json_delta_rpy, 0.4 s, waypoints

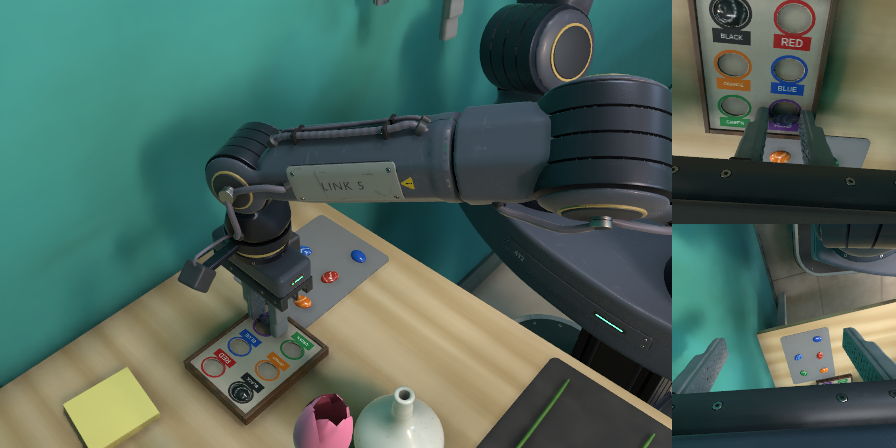R 189 -300 1022, 0 0 -100, 0 100 0, 110. L 493 -192 766, 0 0 -100, 16 -99 0, 29. Camera 725 245 1366, -45 -58 -68, -79 61 0

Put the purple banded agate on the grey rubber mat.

{"right": {"position": {"x": 0.1, "y": -0.1, "z": 0.0}, "rotation": {"roll": -0.1, "pitch": -0.1, "yaw": 0.0}}, "left": {"position": {"x": -0.8, "y": 0.4, "z": 5.6}, "rotation": {"roll": 0.1, "pitch": 0.0, "yaw": 0.0}, "grip": 0.19}}
